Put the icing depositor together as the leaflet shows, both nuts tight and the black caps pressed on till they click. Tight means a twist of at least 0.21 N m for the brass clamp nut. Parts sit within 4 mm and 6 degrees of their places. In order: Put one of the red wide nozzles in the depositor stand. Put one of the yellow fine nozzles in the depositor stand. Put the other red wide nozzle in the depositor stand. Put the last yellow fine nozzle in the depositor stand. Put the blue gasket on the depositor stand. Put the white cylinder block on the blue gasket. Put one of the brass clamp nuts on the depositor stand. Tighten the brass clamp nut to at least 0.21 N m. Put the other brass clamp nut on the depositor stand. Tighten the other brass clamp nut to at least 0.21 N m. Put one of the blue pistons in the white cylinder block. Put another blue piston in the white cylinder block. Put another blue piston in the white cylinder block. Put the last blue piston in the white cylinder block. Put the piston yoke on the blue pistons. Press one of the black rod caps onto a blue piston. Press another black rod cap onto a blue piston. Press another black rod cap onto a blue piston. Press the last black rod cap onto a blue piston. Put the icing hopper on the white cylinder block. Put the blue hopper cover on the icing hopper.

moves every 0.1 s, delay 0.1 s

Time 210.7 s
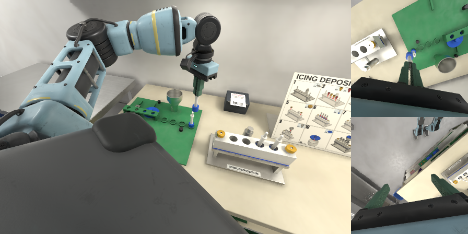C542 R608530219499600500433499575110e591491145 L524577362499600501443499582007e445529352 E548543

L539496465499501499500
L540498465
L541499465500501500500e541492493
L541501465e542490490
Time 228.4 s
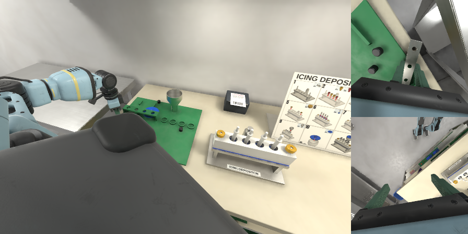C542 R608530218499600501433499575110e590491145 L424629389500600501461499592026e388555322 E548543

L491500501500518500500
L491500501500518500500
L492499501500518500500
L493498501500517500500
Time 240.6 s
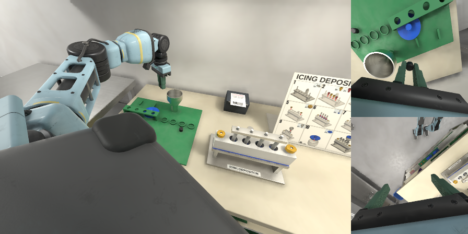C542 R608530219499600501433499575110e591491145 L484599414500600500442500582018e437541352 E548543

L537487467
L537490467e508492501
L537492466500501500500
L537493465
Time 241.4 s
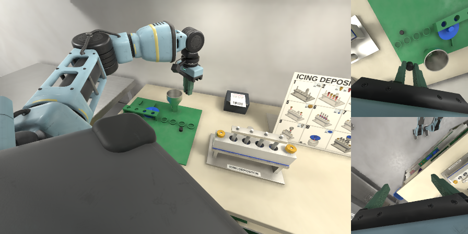C542 R608530218499600501433499575110e591491145 L516590384499600500443499582018e445536353 E548543

L537493466500501500500e526493499
L537494465e527493498
L537494466
L537494466
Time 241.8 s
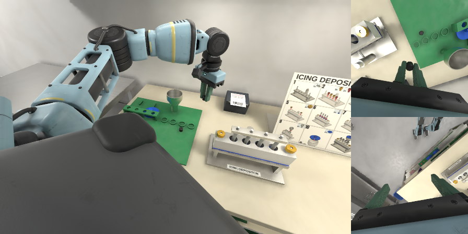C542 R608530219499600501433499575110e591491145 L533587369499600500444499583018e457532353 E548543

L537493466
L537494466500501499500e534493492
L537494466e534493490
L537494466e536495488
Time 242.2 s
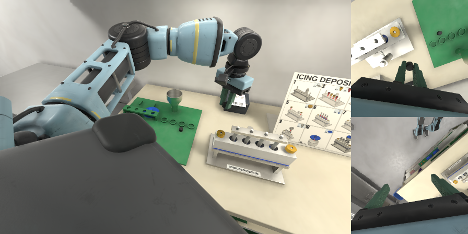C542 R608530218499600501433499575110e590491145 L552584352500600501444499583018e476529349 E548543

L538495466e538495485
L537495466499501500500e537496483
L537495466e537497480
L537497466e537499478
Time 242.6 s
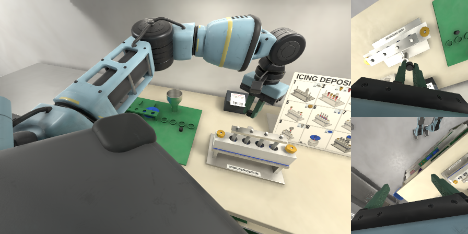C542 R608530219499600500433499575110e590491145 L568582337499600500445500583018e493527341 E548543

L534499468e536499477
L530503472
L522504480
L513508487
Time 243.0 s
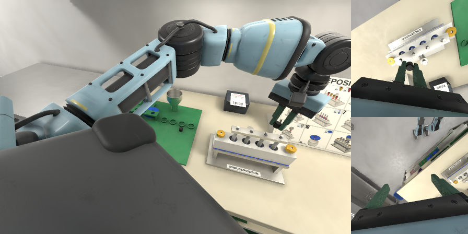C542 R608530219499600501433499575110e590491145 L583582323499600500445500583018e506528332 E548543

L506506494
hold
hold
L500504500
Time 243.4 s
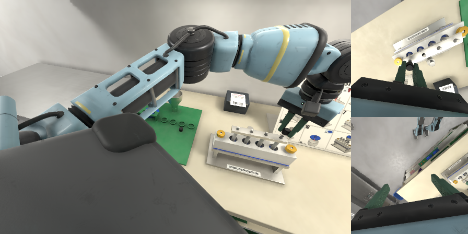C542 R608530219499600501433499575110e591491145 L585584321500600500445500583018e508529331 E548543

L500507500500501501500
L500507501
L500506501
L500506500
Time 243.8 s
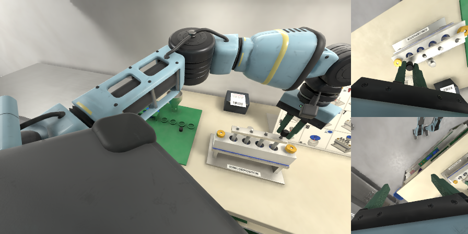C542 R608530219499600501433499575110e590491145 L585586321499600500446500584018e508530331 E548543

L500505500
L500503500
hold
hold
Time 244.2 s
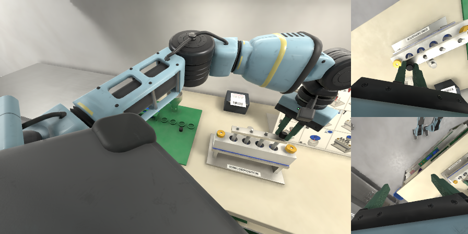C542 R608530219499600501433499575110e591491145 L585588321499600500446500584018e508531331 E548543

hold
L500502500
L500505500
L500506500
L500506500
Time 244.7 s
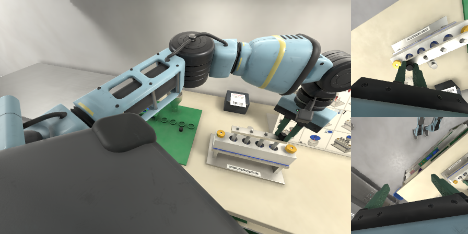C542 R608530219499600501433499575110e591491145 L585589321499600500446500584018e509532332 E548543

hold
hold
L500502500
L500499500
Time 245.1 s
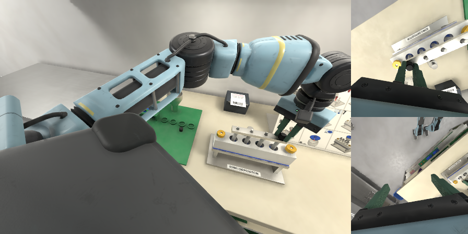C542 R608530219499600501433499575110e591491145 L585590321499600500446500584018e509532332 E548543

L500496500
L500494500
L500495500
hold
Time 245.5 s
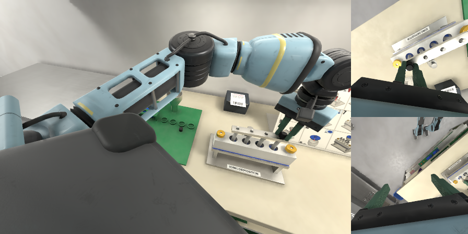C542 R608530218499600501433499575110e591491145 L585588321499600500446500584018e508531332 E548543

hold
hold
L500503500
L500506500
hold
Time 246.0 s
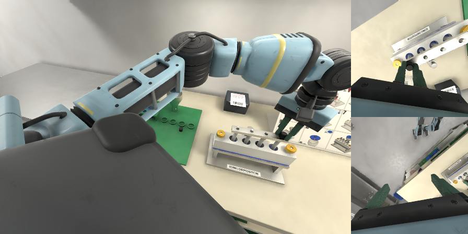C542 R608530219499600501433499575110e591491145 L585589321499600500446500584018e508532332 E548543

hold
hold
hold
L500500499500500500514
L500500500500500500513
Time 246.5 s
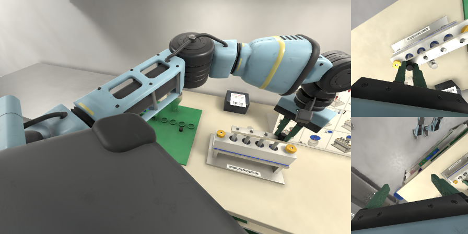C542 R608530219499600501433499575110e591491145 L585589321499600500446500584020e509532332 E548543

L500500500
hold
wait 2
L499489500e498491499
L497479501
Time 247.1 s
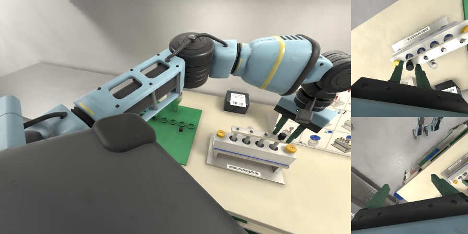C542 R608530219499600501433499575110e591491145 L585589321499600500446500584031e509532332 E548543

L484481505
L469489511500499500500
L458495517
L453499518e455493526
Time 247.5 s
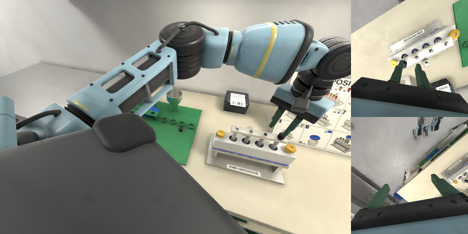C542 R608530219499600501433499575110e590491145 L576582324499600500445500584031e496527339 E548543

L451502517
L451502517500500500504
L451504517
L452504517500499501497
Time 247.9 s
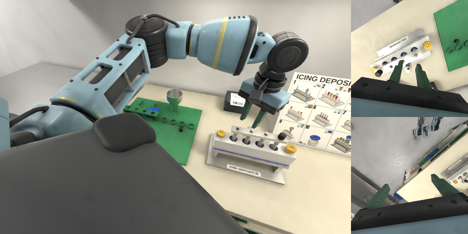C542 R608530219499600501433499575110e591491145 L554583332500600500445500583035e475527349 E548543

L452504518
L452503518e450505508
L452503517e451503504
L452504517
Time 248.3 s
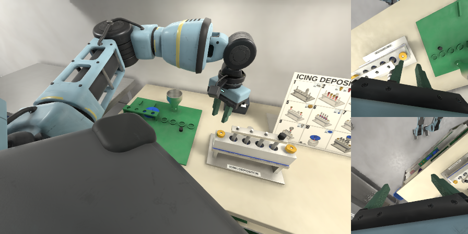C542 R608530219499600501433499575110e591491145 L535584339500600500444500583032e459529352 E548543

L452504517
L452504517500499500504
L453503517
L452503518500500501497
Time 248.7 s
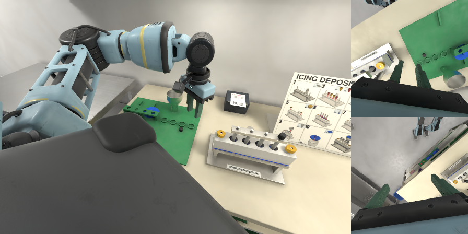C542 R608530219499600501433499575110e591491145 L514586346500600500444500583036e436533351 E548543

L452504517
L452504517
L452504517500499500500
L452504517
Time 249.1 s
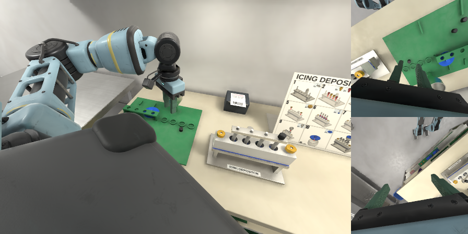C542 R608530219499600501433499575110e591491145 L493587354500600500444500583033e416540345 E548543

L452505517
L453506518
L453509517500499501504e472516475
L454513516e475517475
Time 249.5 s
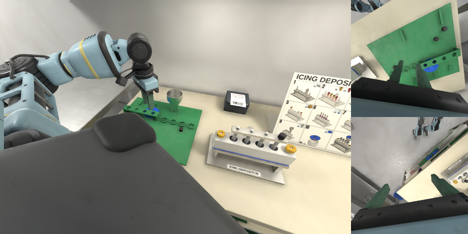C542 R608530219499600501433499575110e591491145 L468590363500600500443500582033e396549332 E548543

Re500501500 L456519516500500501497e478517477
L459524515500500500500e480513478
L465532513e483509480
L471539511e487508485
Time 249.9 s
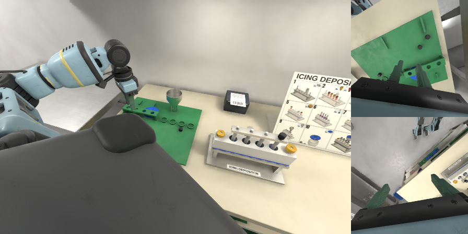C542 R607529218499600501433499575110e590491145 L451597369500600500443500582034e389554323 E548543

L480541508e493505490
L488539505e495502494
L495531502e498500498
L498521500
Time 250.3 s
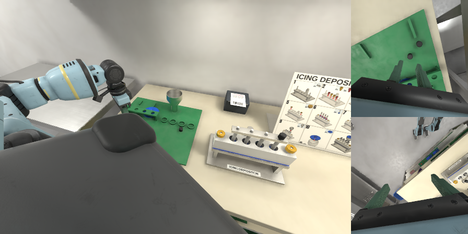C542 R608530218499600500433499575110e591491145 L442615372500600499443500582034e386556319 E548543

L500511500
hold
L500500500
hold
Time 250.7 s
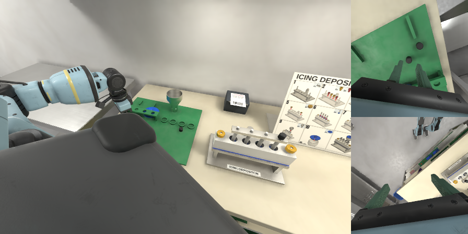C542 R608530218499600501433499575110e590491145 L441621373500600500442500582034e386556319 E548543

L500501500
L501506499500499500500
L501512499
L500515499
L500515500
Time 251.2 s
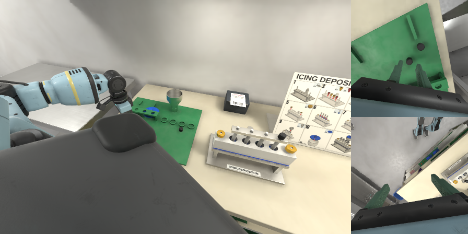C542 R608530218499600501433499575110e590491145 L441624372500600500442500581034e386555320 E548543

L500513500
L500511500e500503501
L500507500
hold
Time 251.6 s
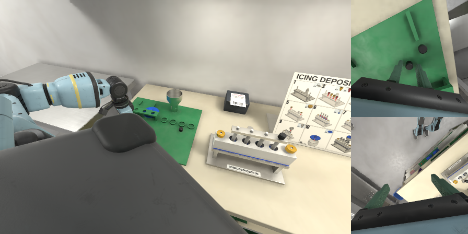C542 R607530218499600500433499575110e590491145 L441630372500600499442500581034e387556320 E548543

hold
L500500499500500500474
hold
hold
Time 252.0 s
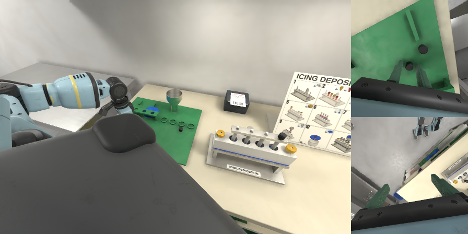C542 R607529218499600501433499575110e590491145 L441630372500600500442500581034e387555320 E548543

hold
hold
hold
L500489500
L500476500
